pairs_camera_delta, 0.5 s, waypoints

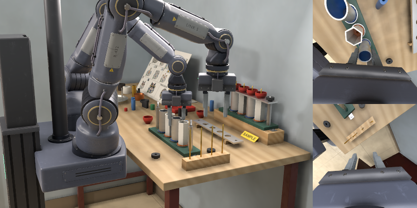R 183 27 1222, 0 96 26, 100 3 -9, 49. L 77 71 1512, 0 97 26, 99 3 -10, 37. Base. Camera 549, 0 -97 -26

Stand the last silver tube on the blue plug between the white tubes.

R: position x=+0 y=+0 z=+0 rotation rx=-0.6 ry=+0.1 rz=+0.0 | L: position x=-1 y=+1 z=+1 rotation rx=-0.1 ry=-0.7 rz=-0.3 grip=+14 | base forward=+0 left=+1 turn_left=+0.0
